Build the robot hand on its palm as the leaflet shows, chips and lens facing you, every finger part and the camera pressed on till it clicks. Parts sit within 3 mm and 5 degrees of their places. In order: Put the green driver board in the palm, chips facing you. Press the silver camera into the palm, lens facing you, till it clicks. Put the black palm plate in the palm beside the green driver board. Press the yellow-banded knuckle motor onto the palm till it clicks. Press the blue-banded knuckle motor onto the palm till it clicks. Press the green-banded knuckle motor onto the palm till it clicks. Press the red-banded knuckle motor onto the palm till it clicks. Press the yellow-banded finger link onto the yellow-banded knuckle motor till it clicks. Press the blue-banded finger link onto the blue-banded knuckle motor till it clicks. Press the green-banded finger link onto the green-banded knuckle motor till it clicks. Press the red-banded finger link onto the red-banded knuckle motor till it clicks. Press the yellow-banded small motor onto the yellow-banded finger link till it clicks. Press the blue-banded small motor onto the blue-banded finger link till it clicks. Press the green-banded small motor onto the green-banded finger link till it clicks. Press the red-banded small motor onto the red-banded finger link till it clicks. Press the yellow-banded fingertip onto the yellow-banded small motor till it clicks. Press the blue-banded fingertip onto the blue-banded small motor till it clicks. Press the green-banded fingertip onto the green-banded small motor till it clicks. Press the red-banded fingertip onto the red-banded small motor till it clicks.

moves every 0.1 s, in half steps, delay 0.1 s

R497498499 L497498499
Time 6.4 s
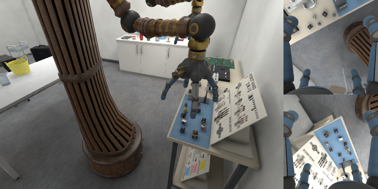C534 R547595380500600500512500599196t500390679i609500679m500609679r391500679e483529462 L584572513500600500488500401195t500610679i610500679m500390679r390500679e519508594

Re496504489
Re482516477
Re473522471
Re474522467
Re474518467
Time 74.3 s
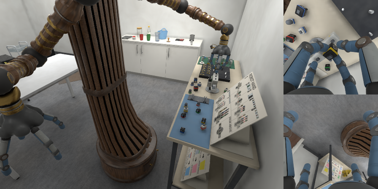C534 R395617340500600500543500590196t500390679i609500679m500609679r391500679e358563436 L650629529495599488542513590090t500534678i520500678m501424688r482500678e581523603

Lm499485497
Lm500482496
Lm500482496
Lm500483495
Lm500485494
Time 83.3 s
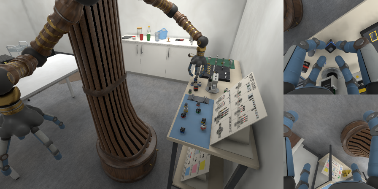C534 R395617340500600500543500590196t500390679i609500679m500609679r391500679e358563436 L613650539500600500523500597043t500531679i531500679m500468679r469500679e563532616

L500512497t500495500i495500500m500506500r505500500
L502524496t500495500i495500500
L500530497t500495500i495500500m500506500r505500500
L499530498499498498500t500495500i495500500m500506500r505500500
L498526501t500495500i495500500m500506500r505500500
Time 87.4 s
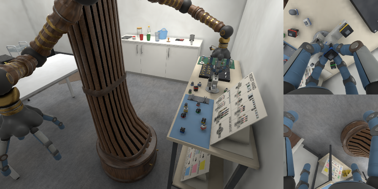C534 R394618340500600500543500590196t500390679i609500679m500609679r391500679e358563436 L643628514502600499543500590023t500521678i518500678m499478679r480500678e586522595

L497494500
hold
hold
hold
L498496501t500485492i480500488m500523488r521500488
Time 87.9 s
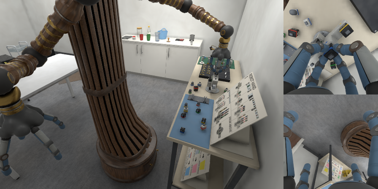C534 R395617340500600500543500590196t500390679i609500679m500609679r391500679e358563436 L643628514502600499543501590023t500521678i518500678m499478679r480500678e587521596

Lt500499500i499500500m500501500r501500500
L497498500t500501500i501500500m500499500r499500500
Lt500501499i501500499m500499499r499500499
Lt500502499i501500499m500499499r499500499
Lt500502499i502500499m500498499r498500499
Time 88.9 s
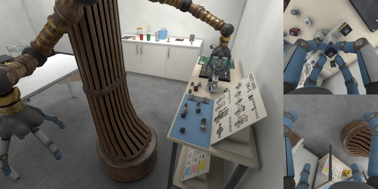C534 R395617340500600500543500590196t500390679i609500679m500609679r391500679e358563436 L643624514502600498544501590041t500530679i530500679m499470679r470500679e586520596

L521468451498516507500t500501500
L532494430495522506500r499500500
L536520418495526506500e542516416
L537534419495528506500e538522408
L535544423494528505500m501500500e530534407
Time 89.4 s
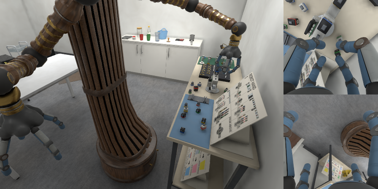C534 R395617340500600500543500590196t500390679i609500679m500609679r391500679e358563436 L651623497495600495560507579045t500532679i532500679m499467679r468500679e595519582

L533550425492526503500e521538409
L531556429492524503500
L531560431492522503500
L528562441494520502500
L521560454496516501500
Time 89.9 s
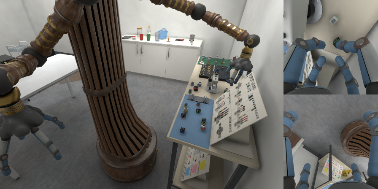C534 R395617340500600500543500590196t500390679i609500679m500609679r391500679e358563436 L660638476487599491577516562045t500532679i532500679m500467679r468500679e601530555

L514550472496510498500
L506534488
L500520500
hold
L500500503
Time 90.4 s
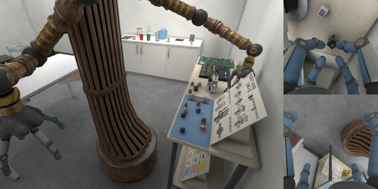C534 R395617340500600500543500590196t500390679i609500679m500609679r391500679e358563436 L662648470486598490581517557045t500532679i532500679m500467679r468500679e599538540

hold
hold
L500516503t500495500i495500500m500505500r506500500
L500530503e497514470
L500536503501500502500t500495500i495500500m500505500r506500500e495514464
L501534502t500495500i494500500m500505500r506500500e493516465
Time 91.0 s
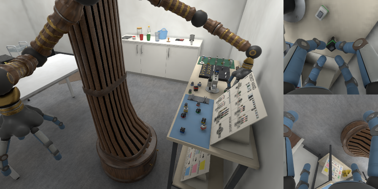C534 R395617340500600500543500590196t500390679i609500679m500609679r391500679e358562436 L663652471486599490581517557038t500528679i529500679m500470679r472500679e599539537

L498532501t500495500i494500500m500505500r506500500e491518472
L498522501t500495500i494500500m500505500r506500500
L497512502t500495500i494500500m500506500r506500500
Lt500500499i497500499m500501499r506500499
Lt500490494i485500491m500516491r516500491
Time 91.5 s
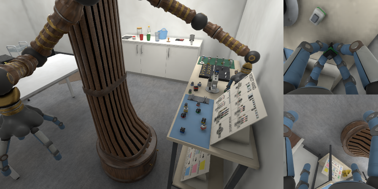C534 R395618340500600500543500590196t500390679i609500679m500609679r391500679e358563436 L663659471485598490580517557028t500522679i522500680m500475680r479500680e597543531

Lt500479487i471500480m500531480r530500479
Lt500471481i460500470m499541471r539500469
Li462500472m499539473r538500471
L498488501t500473482
L498474501t500473483
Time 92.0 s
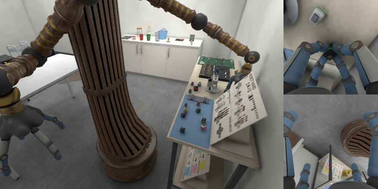C534 R395618340500600500543500590196t500390679i609500679m500609679r391500679e358563436 L663660471486599490580517557023t500520678i520500678m500478678r481500678e597543531

L493456508500496500500
L479438519500490500500
L466428528500484500500e509460598
L455424537502480499500e504456602
L445424539503476500500e496460601
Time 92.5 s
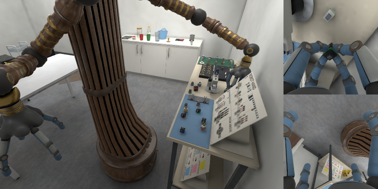C534 R395618340500600500543500590196t500390679i609500679m500609679r391500679e358563436 L659647474488599490576516563023t500520678i520500678m500478678r481500678e599536548

L441424542501472502500e489462598
L438428544501470502500e484462595
L436430548501470502500e479464591
L435440550501470502500e474470585
L440458543501472502500
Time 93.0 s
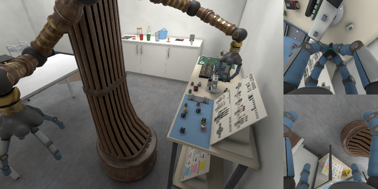C534 R395618340500600500543500590196t500390679i609500679m500609679r391500679e358563436 L643626485493599489557513581023t500520678i520500678m500478678r481500678e596525577

L453480533501478502500
L473502518500486503500
L489514506
L497510502
hold
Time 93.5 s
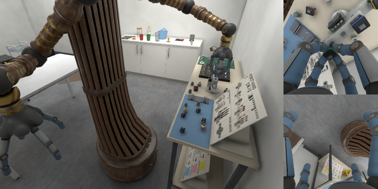C534 R395617340500600500543500590196t500390679i609500679m500609679r391500679e358563436 L633623493495599488543513590023t500520678i520500678m500478678r481500678e590523589

hold
hold
L497508502
L497516502498498501500
L498518501
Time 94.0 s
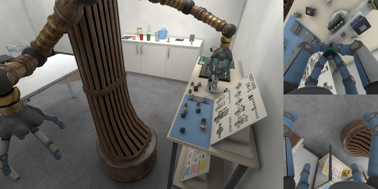C534 R395617340500600500543500590196t500390679i609500679m500609679r391500679e358563436 L633624493494599488543513590023t500520678i520500678m500478678r481500678e590524589

L498516501
L497518500
L498518501
L497518502e502504493
L497522502
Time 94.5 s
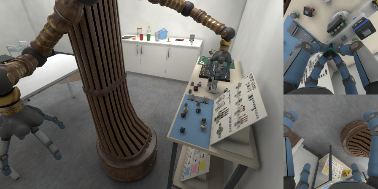C534 R395617340500600500543500590196t500390679i609500679m500609679r391500679e358563436 L633628493494599487542514590023t500520678i520500678m500477678r481500678e589527588

L496522501
L496518501
L496508501
L496496501
L496494501
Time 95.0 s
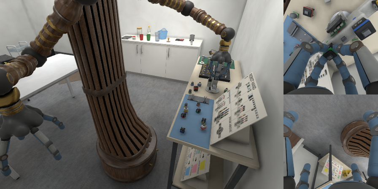C534 R395618340500600500543500590196t500390679i609500679m500609679r391500679e358563436 L633629493494599487542514590023t500520678i520499678m500477678r481500678e589527588

hold
hold
hold
L496496501t500479488i470500481m500530481r530500480
Lt500493497i489500495m500511495r511500495
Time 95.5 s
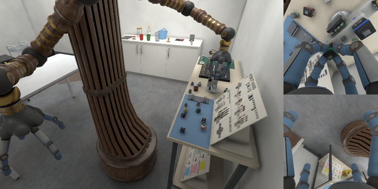C534 R395617340500600500543500590196t500390679i609500679m500609679r391500679e358563436 L633628493494599488542514590023t500520678i520500678m500477678r481500678e589527588

L496498501t500501500i501500500m500499500r499500500
Lm500499500
Lt500501499i502500499m500499499r499500499
Lt500502499i502500499m500499499r499500499
Lt500504500i505500500m500496500r495500499
L498490501t500505500i506500500m500495500r493500499
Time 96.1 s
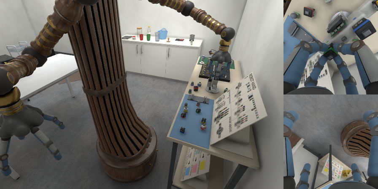C534 R395617340500600500543500590196t500390679i609500679m500609679r391500679e358563436 L633628493494599487542514590029t500524678i522500678m500475678r477500679e589527588

L498474501t500506501i508500501m500494501r490500500
L486462505503494498500r494500501
L462458513505484496500t500503500
L440470520508474494500e485478536
L423492528510466493500t500501500e481492532
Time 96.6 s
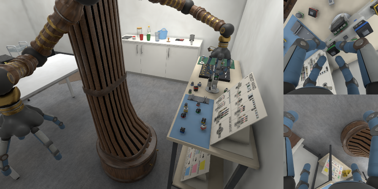C534 R395617340500600500543500590196t500390679i609500679m500609679r391500679e358563436 L629621494496599489537512592042t500531679i531500679m500469679r468500679e588523592

L417518530510464493500
L422542529510464493500
L431564525508468491500
L444582519507476492500
L458586514505484496500
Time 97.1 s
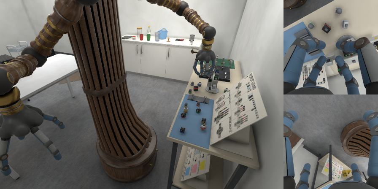C534 R395617340500600500543500590196t500390679i609500679m500609679r391500679e358563436 L609629502507600498505502600044t500532679i531500679m500468679r468500679e580529600

L476580508503490498500e483546490
L489564506e490532490
L494542502500498500500e494520492
L496522501
hold
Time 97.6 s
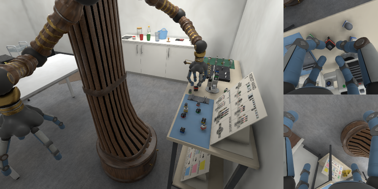C534 R395617340500600500543500590196t500390679i609500679m500609679r391500679e358563436 L603648504509600501496499600044t500532679i531500679m500468679r468500679e576540598

L498500501
hold
hold
L502512499t500495500i495500500m500505500r505500500
L500524497499502498500
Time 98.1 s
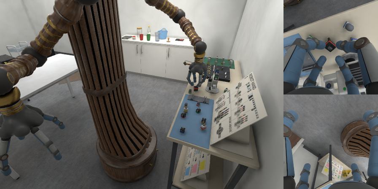C534 R395617340500600500543500590196t500390679i609500679m500609679r391500679e358563436 L603650504509600501496499600044t500532679i531500679m500468679r468500679e576541598

L499532498t500495500i495500500m500506500r506500500
L500532500t500495500i495500500m500506500r506500500
L498528501t500495500i495500500m500506500r506500500
L498520501t500495500i495500500m500506500r506500500
L498510501t500495500i495500500m500506500r501500500
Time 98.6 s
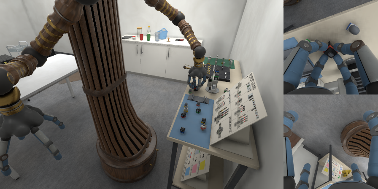C534 R395617340500600500543500590196t500390679i609500679m500609679r391500679e358563436 L604658504509600500497500600026t500523679i524500679m500477679r476500680e575545596

Lt500495500i500500499m500501499
Lt500495497i490500495m500510495r511500494
Lt500485490i475500485m501525484r528500484
Lt500476483i463501474m500538473r539500473
Lt500474482i460500472m500540471r541500471
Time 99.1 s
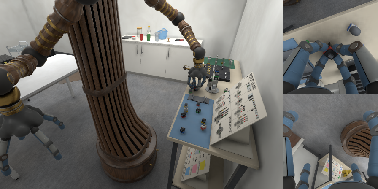C534 R395617340500600500543500590196t500390679i609500679m500609679r391500679e358563436 L604659504509600500497500600020t500519678i522500679m500480679r479500679e574546596

L498490501
L498474501t500475483
L500450500500498500500
L504428499500494500500
L516412501498484501500
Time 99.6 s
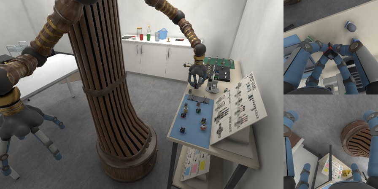C534 R395617340500600500543500590196t500390679i609500679m500609679r391500679e358563436 L604651504509600500495500600019t500519678i522500678m500480678r479500679e575543597

L533406500498470501500e511468512
L544412499500456503500e514476502
L554420499500448503500e514488492
L560428497500444503500e513494488
L563436497500442503500e517496482
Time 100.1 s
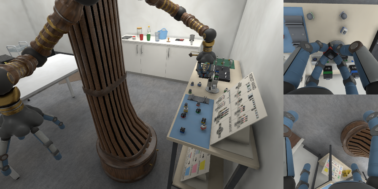C534 R395617340500600500543500590196t500390679i609500679m500609679r391500679e358563436 L615627504507600502460501592019t500519678i522500678m500480678r479500679e578536599

L564444499498440501500e517498477
L566450498500438500500e519500473
L562462499500440500500e520502470
L554480499500448500500e519506468
L540498500502462499500e512508476
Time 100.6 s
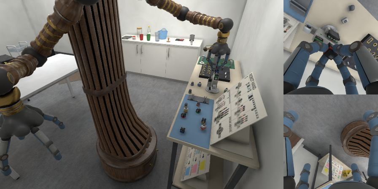C534 R395617340500600500543500590196t500390679i609500679m500609679r391500679e358563436 L633615503503600505416500555019t500519678i522500678m500480678r479500679e582536592

L520512500500480497500
L506516501500494497500
hold
hold
hold
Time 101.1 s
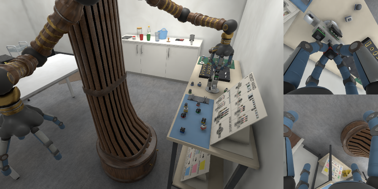C534 R395617340500600500543500590196t500390679i609500679m500609679r391500679e358563436 L638617503503600506410500543019t500519678i522500678m500480678r479500679e584538589

hold
Li507500500r493500500
hold
Li516500506r484500506
Li516500505r484500505
Li517500505r483500505
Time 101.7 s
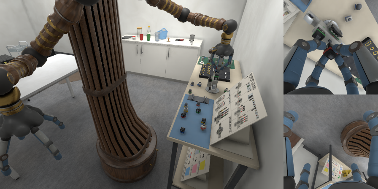C534 R395617340500600500543500590196t500390679i609500679m500609679r391500679e358563436 L638617503503600506410501543019t500519677i533500681m500480678r468500682e584538589

Li517500504r483500504
Li517500503r483500503
Li518500502r482500502
Li518500501r482500501
Li518500501r482500501
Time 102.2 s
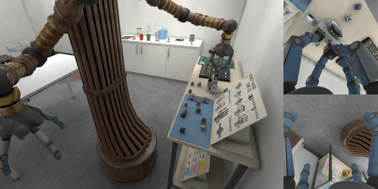C534 R395617340500600500543500590196t500390679i609500679m500609679r391500679e358563436 L638617503503600506410501543019t500519677i559500686m500480678r442500687e584538589

Li518500500r482500500
hold
L498502501
L497514502
L496528501500500497500
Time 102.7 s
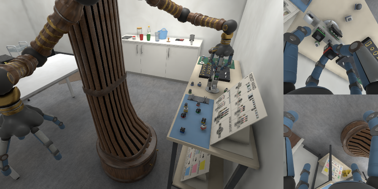C534 R395617340500600500543500590196t500390679i609500679m500609679r391500679e358563436 L638618503503600506410501543019t500519677i579500687m500480678r422500687e584538589

L496534501
L498532501
L498526501
L497520500
L498516501e502502496
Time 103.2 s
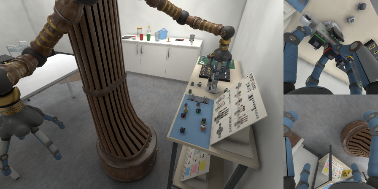C534 R395617340500600500543500590196t500390679i609500679m500609679r391500679e358563436 L637626503504600506410501543019t500519677i579500687m500480678r422500687e582543588

L498518501
L498518501
L497522502
L497522502
L498518501
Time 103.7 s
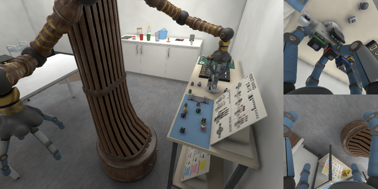C534 R394618340500600500543500590196t500390679i609500679m500609679r391500679e358563436 L638629503505600506410502543018t500518676i579500687m499480678r422500687e582543587

L498508501
L496496501
L496494501
hold
hold
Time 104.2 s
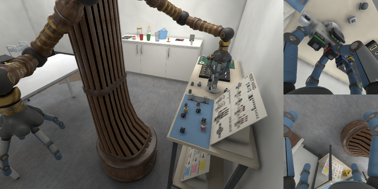C534 R395617340500600500543500590196t500390679i609500679m500609679r391500679e358563435 L638628503505600506410502543019t500519677i579500687m499480678r422500687e582544588

hold
Lt500494494i518500497m500517489r482500497
Lt500510498m500493500
Li518500496r482500496
Lt500509498i517500495m500493500r482500495
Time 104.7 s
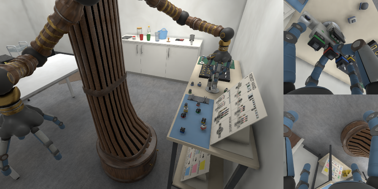C534 R395617340500600500543500590196t500390679i609500679m500609679r391500679e358563436 L638628503505600506410502543026t500523674i594500684m499477678r407500685e582544588

Lt500509501i516500494m500493499r483500494
Lt500506503i515500494m500492500r485500494
Lt500504504i514500494m501492501r488500494
Lt500501503i514500493r488500494
Li512500493m500498501r488500493
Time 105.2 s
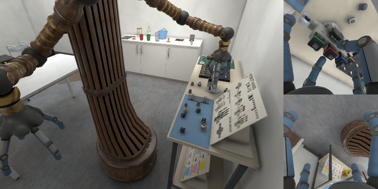C534 R395617340500600500543500590196t500390679i609500679m500609679r391500679e358563436 L637628503504600506410501543048t500534677i617500676m500466678r384500676e582543588

Lt500500501i511500493r488500493
Li511500493r489500493
Li511500492r489500492
Li511500492r490500492
L500490500r491500493
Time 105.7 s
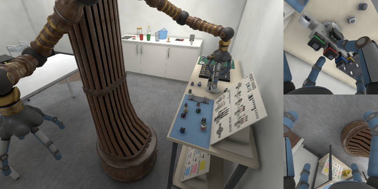C534 R395617340500600500543500590196t500390679i609500679m500609679r391500679e358563436 L637628503504600506410501543050t500534679i634500665m500465679r367500666e582543588

L500478500
L498468501r497500498
L497464502e508480504
L497466500
L498470501
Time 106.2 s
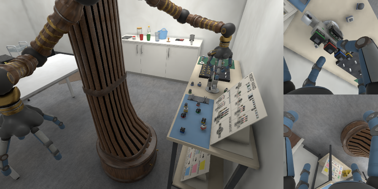C534 R395617340500600500543500590196t500390679i609500679m500609679r391500679e358563436 L637621503505600506410502543050t500534679i640500661m500465679r360500660e583541589

L498482501
hold
hold
hold
L497484500t500495500i464500518m500505500r536500519
L495472496i459500518r542500519
